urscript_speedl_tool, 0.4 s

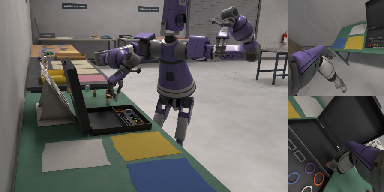R -153 431 1553, -8 97 22, -84 5 -54, 7, tips 15 33 124, 24 56 125, 7 54 125, -10 43 55. L 395 173 1470, 0 100 0, 41 0 91, 96, tips 15 12 123, 21 -106 124, 4 -106 125, -13 -107 122. Base. Camera 556, 1 27 96, 100 -3 0

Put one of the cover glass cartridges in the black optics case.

speedl(in_tool([0.175, -0.018, 0.001, 0.07, 0.02, 0.32]), a=5) # right
rq_move(255) # right
set_thumb([0.000, 0.000, 0.000]) # right
set_index([0.000, 0.000, 0.000]) # right
set_middle([0.000, 0.000, 0.000]) # right
set_ring([0.000, 0.000, 0.000]) # right
speedl(in_tool([0.000, 0.000, 0.000, 0.00, 0.00, 0.00]), a=5) # left
rq_move(0) # left
set_thumb([0.000, 0.000, 0.000]) # left
set_index([0.000, 0.000, 0.000]) # left
set_middle([0.000, 0.000, 0.000]) # left
set_ring([0.000, 0.000, 0.000]) # left
set_base([0.000, 0.000, 0.000])
